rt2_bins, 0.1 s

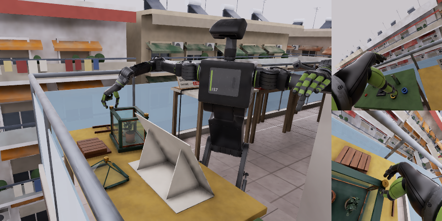R 268 -631 210, 0 0 -100, 66 -75 0, 39, tips 15 19 124, 24 73 125, 6 73 125, -10 41 61, -22 40 56. L 534 330 442, 54 -31 -78, -78 16 -60, 96, tips 15 12 123, 21 -106 124, 4 -106 125, -13 -107 122, -28 -104 102. Base. Camera 1352 274 609, -86 -42 -29, -45 89 3

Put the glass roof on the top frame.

0 129 129 138 128 128 129 157 128 129 128 128 128 128 128 128 128 128 128 129 128 128 129 128 128 128 128 128 128 0 128 128 128 128 128 128 128 128 128 128 128 128 128 128 128 128 128 128
